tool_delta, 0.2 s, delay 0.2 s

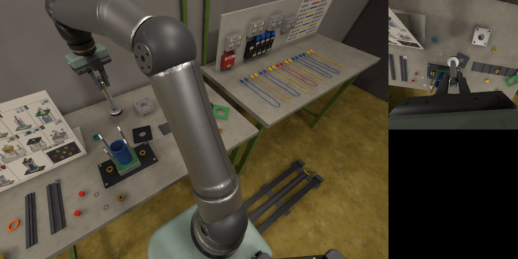R -326 370 501, 0 100 0, 68 0 74, 21. Base. Camera 679, 0 78 63, 100 0 0

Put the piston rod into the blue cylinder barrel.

R430453443500500500481 B500500500
